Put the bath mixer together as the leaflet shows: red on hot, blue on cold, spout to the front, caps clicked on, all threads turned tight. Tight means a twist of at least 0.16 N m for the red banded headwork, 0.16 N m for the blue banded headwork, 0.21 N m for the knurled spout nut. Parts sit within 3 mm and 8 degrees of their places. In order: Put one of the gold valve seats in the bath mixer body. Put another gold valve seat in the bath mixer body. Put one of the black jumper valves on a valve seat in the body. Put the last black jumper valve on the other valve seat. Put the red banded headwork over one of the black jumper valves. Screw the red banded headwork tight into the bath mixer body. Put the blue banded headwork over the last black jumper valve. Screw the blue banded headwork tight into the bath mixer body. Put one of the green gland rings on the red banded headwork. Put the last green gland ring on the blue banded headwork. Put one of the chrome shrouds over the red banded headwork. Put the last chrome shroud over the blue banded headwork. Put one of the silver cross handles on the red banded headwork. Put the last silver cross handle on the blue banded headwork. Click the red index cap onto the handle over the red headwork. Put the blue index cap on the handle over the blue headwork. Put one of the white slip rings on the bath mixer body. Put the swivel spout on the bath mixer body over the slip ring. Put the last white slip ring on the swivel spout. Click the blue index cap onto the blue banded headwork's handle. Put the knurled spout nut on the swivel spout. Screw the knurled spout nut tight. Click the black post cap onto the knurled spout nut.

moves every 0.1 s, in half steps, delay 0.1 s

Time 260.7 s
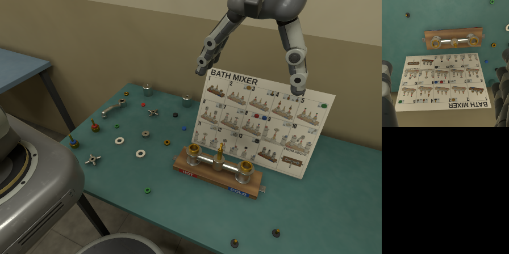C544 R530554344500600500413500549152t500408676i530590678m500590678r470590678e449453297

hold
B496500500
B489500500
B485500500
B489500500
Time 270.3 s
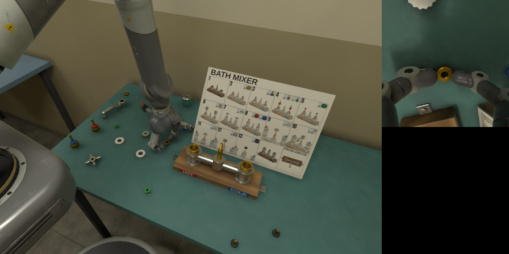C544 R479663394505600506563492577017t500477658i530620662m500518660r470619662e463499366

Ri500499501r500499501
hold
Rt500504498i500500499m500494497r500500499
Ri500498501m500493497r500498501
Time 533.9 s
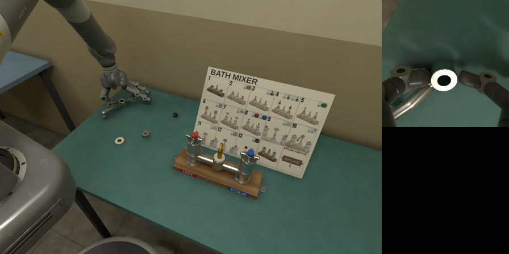C544 R422661454508600502597492523034t500470658i530625657m500527660r470624657e417519386

Rt500498500m500495500
Rt500502499i500499501m500495498
Rt500508496i500494505m500484492r500497503
Rt500513494i500493506m500481489r500493506
Rt500509496i500493506m500488494r500493506
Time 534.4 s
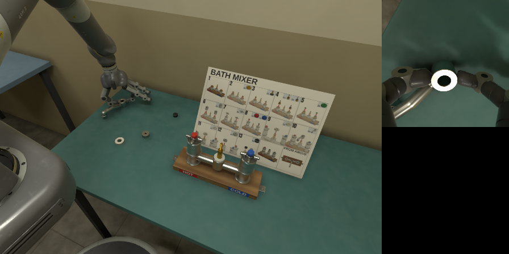C544 R422661454508600502597492523030t500470658i530624658m500523660r470624658e417519386

Rt500509496i500492506m500489496r500492506
Rt500509497i500492506r500492506
Ri500492506r500492506
Ri500492505r500492505
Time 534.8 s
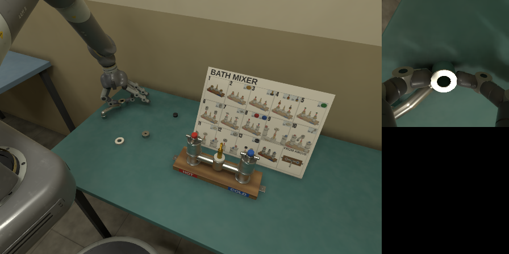C544 R422661454508600502597492523029t500471658i530613667m500523659r470613666e417519386

Ri500492505r500492505
R500494500
R500488500i500493504r500493504
R501480498
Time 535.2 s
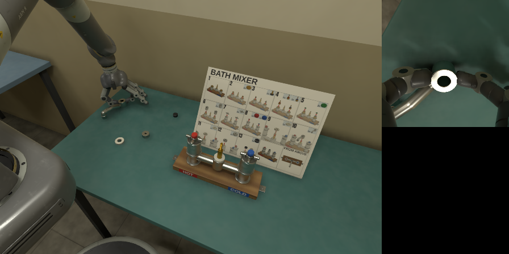C544 R422660454508600502597492523029t500471658i530605672m500523659r470605671e417518385

R502474494
R509466482499498502500t500509496i500497501r500497501
R519460464499496502500t500511495m500486494r500497501
R530456443500494500500t500513494i500498501m500483493
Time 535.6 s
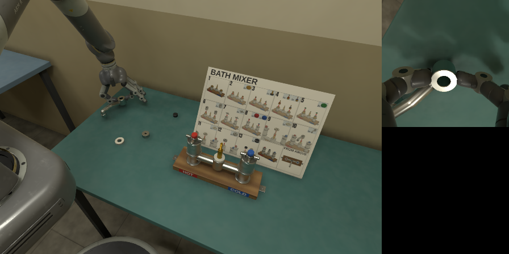C544 R423654451508600502597492524029t500471658i530599675m500523659r470599675e419510382

R537458424498494499500t500515493i500496501m500480491r500496501
R545460417497494501500t500516492m500478489r500497501
R549462416497492501500t500518490i500497501m500475487
R552464415498492499500m500474486
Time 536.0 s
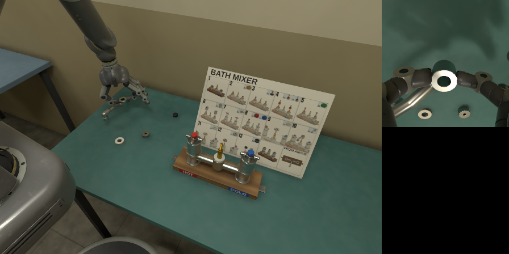C544 R432645434508600503595492529028t500471658i530594676m500523659r470595676e424493374

R553464416498494499500
R557464417497494501500t500518490
R558464420497494501500
R559466423497494501500
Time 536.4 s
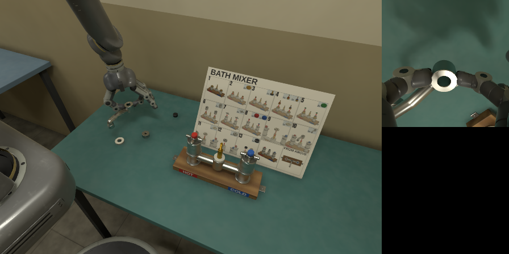C544 R444637415508600504594492534028t500471658i530594676m500523659r470595676e432481363

R561464423497494501500e547458448
R565464425498492499500e547460443
R567466426498494499500
R568466428497494501500
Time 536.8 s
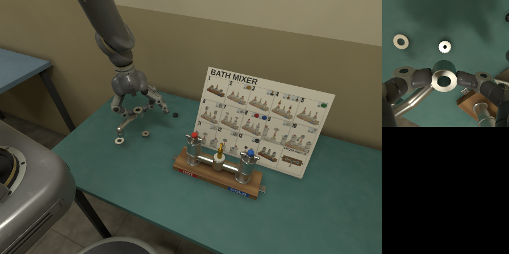C544 R456630400508600504592491539028t500471658i530594676m500523659r470595676e439473353

R571464432497494501500
R575466433498496499500
R576466436498496499500
R578468441497494501500
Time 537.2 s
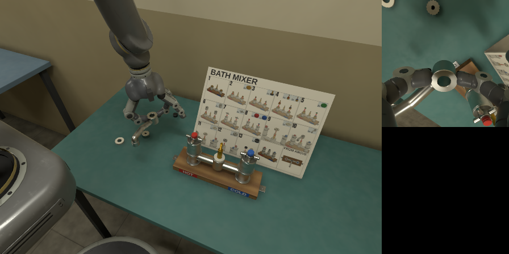C544 R474622383508600504590491544028t500471658i530594676m500523659r470595676e450465336

R582470442497494501500
R585470446500496500500
R587472449500496500500m500475487
R589474452497496501500
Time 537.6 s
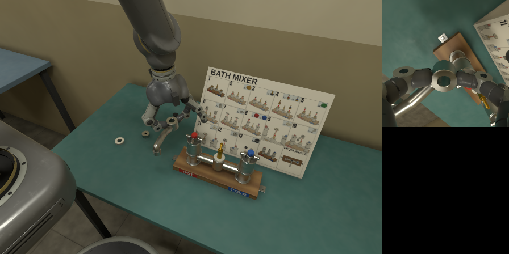C544 R493615370507600505588491547028t500471658i530594676m500523659r470595676e457462323

R593478456497496501500
R595484463498496499500
R593488468
R584494478500498500500e542518480
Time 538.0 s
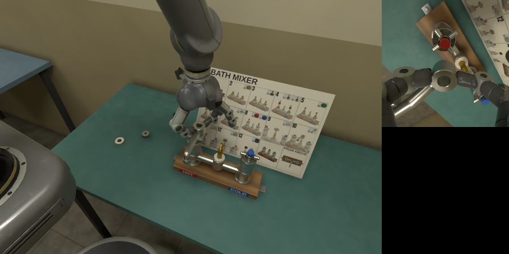C544 R513611361507600504586492550028t500471658i530594676m500523659r470595676e465464316

R571500485500498500500e540520486
R548508494e529516497
R525510497
R509506499
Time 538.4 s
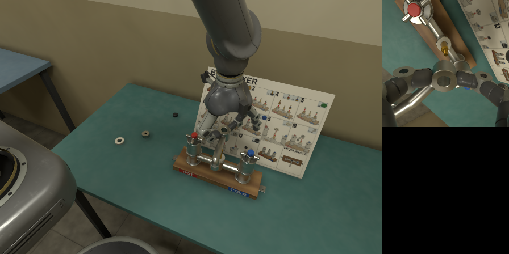C544 R527611358506600504586493551028t500471658i530594676m500523659r470595676e472468315

hold
R500498500
hold
R499500502
R497506501
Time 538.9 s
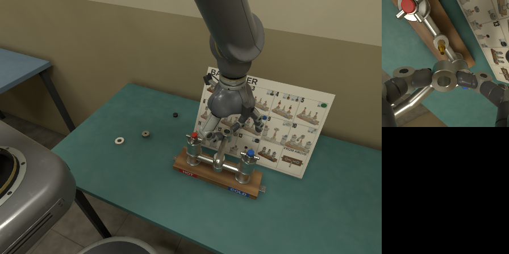C544 R528612358507600504586492551028t500471658i530594676m500523659r470595676e473468315

R496514505497500501500
R494522510496502505500
R491526516495502507500
R494526515496502505500
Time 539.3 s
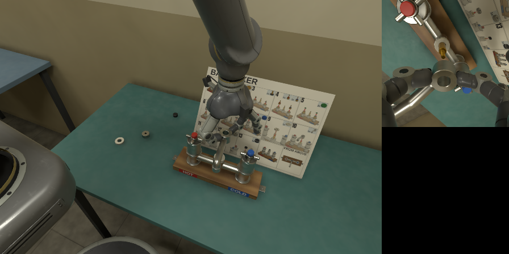C544 R527616359504600502586495550028t500471658i530594676m500523659r470595676e475471318

R494524509499502504500t500519489m500475488
R497520503
R500520500
R500524500
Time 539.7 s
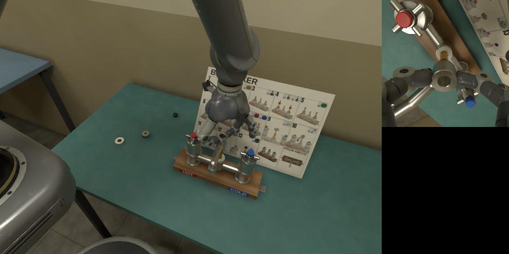C544 R526621361502600501587498550028t500472658i530594676m500523659r470595676e478474320

R500528500
R500528500
R500522500
R498522499
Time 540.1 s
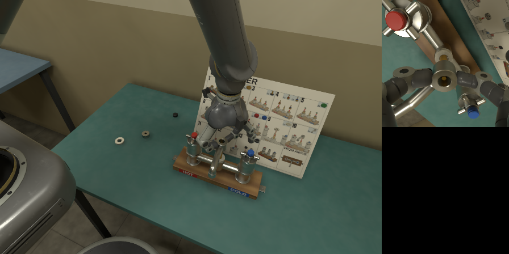C544 R526628361502600501587498550028t500472658i530594676m500523659r470595676e482478323

R498526499
R500532500
R500536500
R500528500
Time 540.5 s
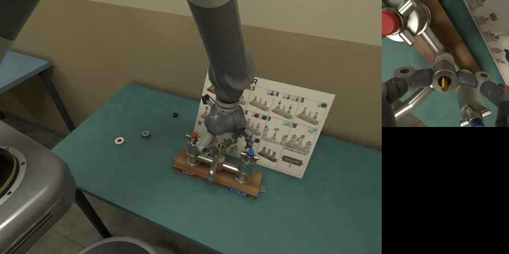C544 R526634361502600501587498550027t500472657i530594676m500523659r470595676e485482325

R500518500
hold
hold
hold
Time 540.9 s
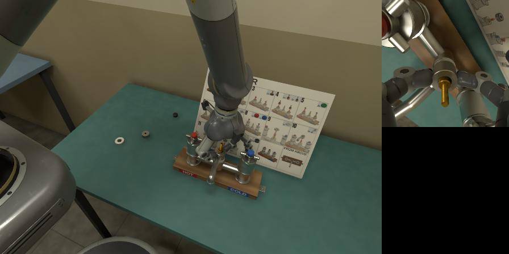C544 R526638361502600501587498550027t500472657i530594676m500523659r470595676e486484326

R500500500t500513493m500480492
Rt500505498m500493498
Rt500499500m500500501
Rt500498500m500502500
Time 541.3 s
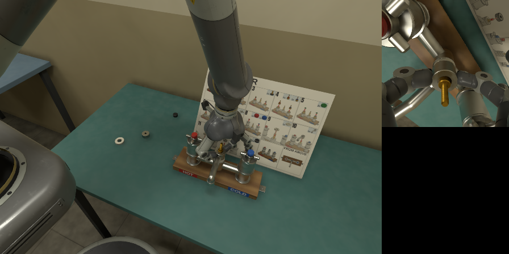C544 R526638361502600502587497550028t500472658i530594676m500524660r470595676e486484326

Rt500497500m500503500
Rt500496500m500504500
Rt500492500i500514493m500509499r500514493
Ri500520489m500507500r500517491
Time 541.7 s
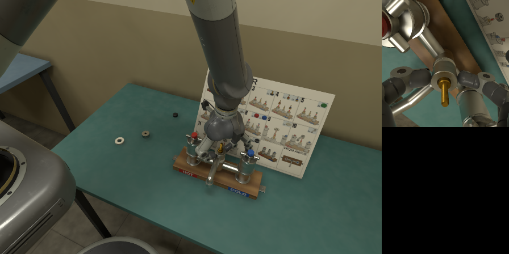C544 R526638361502600501587498550038t500467658i530597675m500529660r470597675e486484326

Rt500497500i500522486r500517490
Ri500516489r500516489
Ri500512491r500513490
Rr500510492
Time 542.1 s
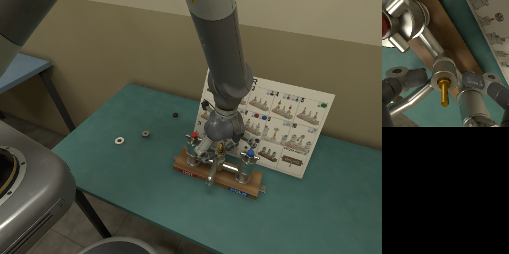C544 R526638361502600501587498550046t500464658i530621660m500533660r470619662e486484326

Ri500503497
Ri500501499
Ri500501499r500502499
Ri500504496
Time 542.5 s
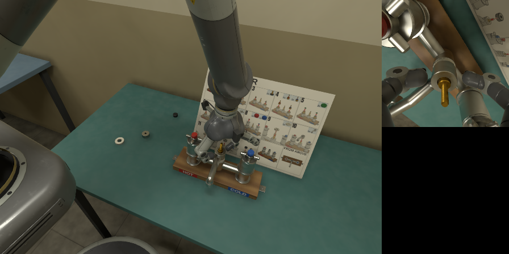C544 R526638361502600501587498550046t500464658i530622660m500533660r470624657e486484326

R499490502i500504496
R499476502
R498456499r500501499
R494440500t500499501i500503497
